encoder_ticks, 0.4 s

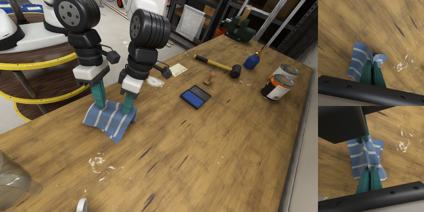R joints -16 38 3 93 -27 43 3, 673 -10 98, 22 -6 -97, 54 -83 17, 4. L joints 9 58 34 59 -26 71 -126, 748 40 98, -3 -22 -97, 55 -82 17, 4. Camera 993 -156 494, -35 56 -75, 71 68 17
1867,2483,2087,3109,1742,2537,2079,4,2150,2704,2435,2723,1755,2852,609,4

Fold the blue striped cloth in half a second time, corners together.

1750,2464,1981,3118,1612,2562,2198,0,2225,2667,2509,2795,1816,2732,571,0
